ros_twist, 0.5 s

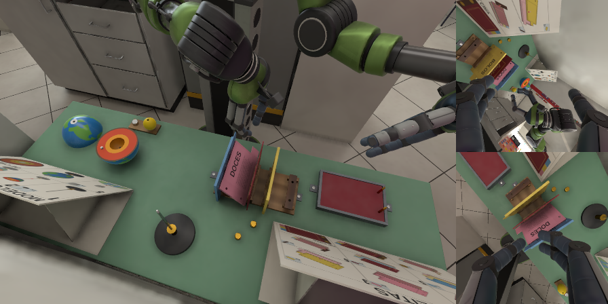R 354 305 242, 3 12 -99, 93 -36 -1, 20, tips 0 -19 146, 12 18 147, -12 18 146. L 389 528 349, 45 -70 -55, 60 -21 77, 120, tips 0 69 146, 12 -68 147, -12 -68 147. Base. Camera 684 419 653, -49 -26 -83, -45 89 -1

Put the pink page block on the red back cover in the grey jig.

right_twist: {linear: {x: -0.051, y: -0.019, z: -0.054}, angular: {x: -0.14, y: -0.47, z: 0.50}}
right_gripper: {position: 0.020}
right_thumb: {thumb_x: 0.000, thumb_y: 0.000, thumb_z: 0.000}
right_index: {index_x: 0.000, index_y: 0.000, index_z: 0.000}
right_middle: {middle_x: 0.000, middle_y: 0.000, middle_z: 0.000}
left_twist: {linear: {x: -0.002, y: 0.012, z: 0.007}, angular: {x: 0.00, y: 0.00, z: 0.00}}
left_gripper: {position: 0.120}
left_thumb: {thumb_x: 0.000, thumb_y: 0.000, thumb_z: 0.000}
left_index: {index_x: 0.000, index_y: 0.000, index_z: 0.000}
left_middle: {middle_x: 0.000, middle_y: 0.000, middle_z: 0.000}
cmd_vel: {linear: {x: 0.000, y: 0.000}, angular: {z: 0.000}}
